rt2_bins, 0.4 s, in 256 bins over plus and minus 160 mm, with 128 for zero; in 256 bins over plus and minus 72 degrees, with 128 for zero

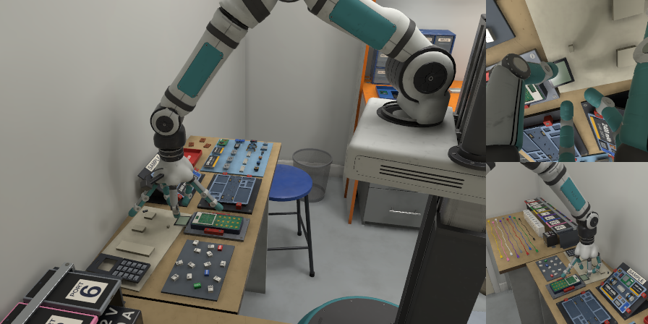R 580 223 53, -1 0 -100, 48 -88 0, 45, tips 0 -30 146, 111 -36 131, 18 25 147, -18 24 147, -111 -36 131. Base. Camera 86 924 637, 35 -81 -47, -92 -40 0

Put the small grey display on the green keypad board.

0 121 127 128 126 130 97 184 128 128 128 128 128 128 128 128 128 128 128 128 128 128 128 128 128 128
